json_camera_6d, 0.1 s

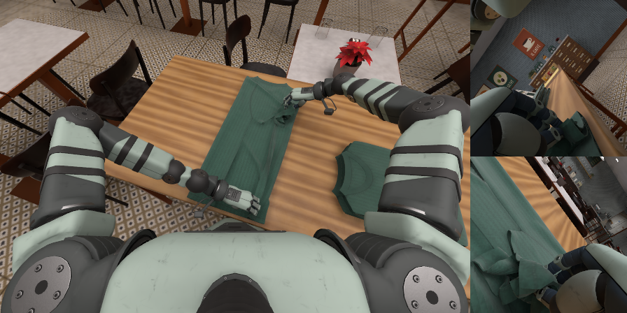R 228 -202 707, -20 36 91, -93 -37 -6, 0, tips 15 40 101, 20 52 105, 3 51 105, -10 45 102. L 54 174 545, 51 53 68, -80 0 60, 0, tips 15 -40 102, 19 -50 106, 4 -46 104, -11 -43 102. Base. Head 0 63. Camera 1399, 0 -45 -89
{"right": {"position": [0.228, -0.202, 0.707], "rotation": [-0.318, 0.855, -0.410, -0.927, -0.371, -0.056], "gripper": 0.000, "thumb": [0.015, 0.040, 0.101], "index": [0.020, 0.052, 0.105], "middle": [0.003, 0.051, 0.105], "ring": [-0.010, 0.045, 0.102]}, "left": {"position": [0.054, 0.174, 0.545], "rotation": [-0.316, 0.849, -0.424, -0.801, 0.001, 0.598], "gripper": 0.000, "thumb": [0.015, -0.040, 0.102], "index": [0.019, -0.050, 0.106], "middle": [0.004, -0.046, 0.104], "ring": [-0.011, -0.043, 0.102]}, "base": [0.000, 0.000, 0.000], "head": [-0.002, 1.100]}

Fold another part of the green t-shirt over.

{"right": {"position": [0.228, -0.213, 0.693], "rotation": [-0.317, 0.863, -0.394, -0.934, -0.357, -0.031], "gripper": 0.000, "thumb": [0.018, 0.064, 0.085], "index": [0.017, 0.030, 0.096], "middle": [0.004, 0.040, 0.100], "ring": [-0.010, 0.046, 0.102]}, "left": {"position": [0.054, 0.174, 0.546], "rotation": [-0.315, 0.849, -0.425, -0.801, 0.002, 0.598], "gripper": 0.000, "thumb": [0.018, -0.068, 0.084], "index": [0.016, -0.028, 0.095], "middle": [0.004, -0.036, 0.100], "ring": [-0.011, -0.043, 0.102]}, "base": [0.000, 0.000, 0.000], "head": [-0.002, 1.099]}
